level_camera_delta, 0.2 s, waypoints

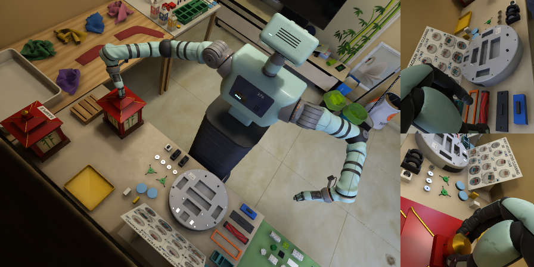R -193 1027 792, 1 100 0, 40 0 -92, 22, tips 13 21 105, 20 56 105, 5 55 105. L 698 984 283, -1 100 1, 100 1 4, 18, tips 13 -18 104, 13 -60 106, 5 -37 63. Base. Camera 1320, 19 85 50, 98 -22 0

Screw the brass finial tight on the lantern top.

R500500501499553501485t502514496i499493498m499494498 L500500500500500500500t500500500i500499500m500500500 B500500500
